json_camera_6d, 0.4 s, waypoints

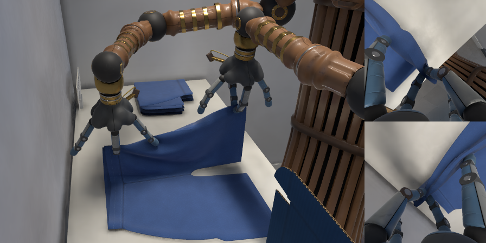R -206 80 1070, -4 79 62, 23 61 -76, 1, tips 0 -9 179, 124 0 174, 0 11 177, -126 0 173. L 172 -49 1113, -4 79 62, -23 -61 76, 0, tips 0 9 179, 116 0 177, 1 -11 178, -115 0 177. Base. Camera 740, 1 -87 -49
{"right": {"position": [-0.206, 0.080, 1.070], "rotation": [0.972, -0.108, 0.207, 0.229, 0.609, -0.759], "gripper": 0.001, "thumb": [0.000, -0.009, 0.179], "index": [0.124, 0.000, 0.174], "middle": [0.000, 0.011, 0.177], "ring": [-0.126, 0.000, 0.173]}, "left": {"position": [0.172, -0.049, 1.113], "rotation": [-0.972, 0.108, -0.208, -0.230, -0.609, 0.759], "gripper": 0.000, "thumb": [0.000, 0.009, 0.179], "index": [0.116, 0.000, 0.177], "middle": [0.001, -0.011, 0.178], "ring": [-0.115, 0.000, 0.177]}, "base": [0.000, 0.000, 0.000]}

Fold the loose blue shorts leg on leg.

{"right": {"position": [-0.203, 0.084, 1.059], "rotation": [0.971, -0.106, 0.213, 0.231, 0.627, -0.744], "gripper": 0.000, "thumb": [0.000, 0.020, 0.156], "index": [0.130, 0.000, 0.170], "middle": [0.000, -0.026, 0.147], "ring": [-0.129, 0.000, 0.171]}, "left": {"position": [0.177, -0.043, 1.093], "rotation": [-0.972, 0.113, -0.206, -0.231, -0.622, 0.748], "gripper": 0.001, "thumb": [0.000, -0.021, 0.157], "index": [0.116, 0.000, 0.176], "middle": [0.000, 0.029, 0.146], "ring": [-0.115, 0.000, 0.177]}, "base": [0.000, 0.000, 0.000]}
